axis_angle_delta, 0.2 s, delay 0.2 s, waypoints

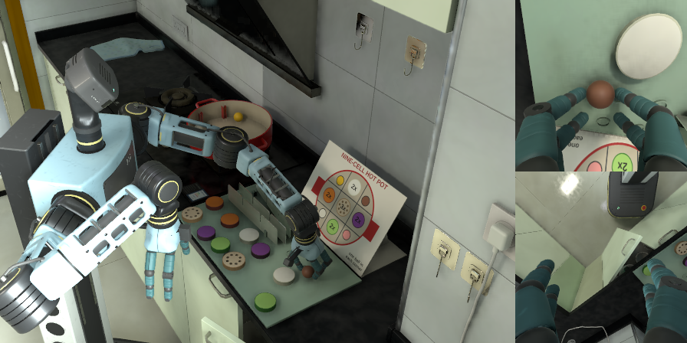R 329 -293 338, 0 0 -100, 0 100 0, 112, tips 19 -66 131, 19 66 131, -19 66 131, -19 -66 131. L 598 82 35, 14 22 -97, -85 53 0, 33, tips 19 24 132, 19 -26 131, -19 -25 131, -19 25 131. Base. Camera 665 -1137 1213, -14 80 -58, 98 17 0

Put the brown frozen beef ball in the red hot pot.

right position: 0.0 0.0 0.0; rotation: -0.98 0.20 0.01 0.3; thumb: 0.0 0.0 0.0; index: 0.0 0.0 0.0; middle: 0.0 0.0 0.0; ring: 0.0 0.0 0.0
left position: 0.0 0.1 0.6; rotation: 0.02 0.75 0.66 0.3; gripper: 1.7; thumb: 0.0 -0.4 -0.1; index: 0.0 0.4 -0.1; middle: 0.0 0.4 -0.1; ring: 0.0 -0.4 -0.1
base: 0.0 0.0 0.0
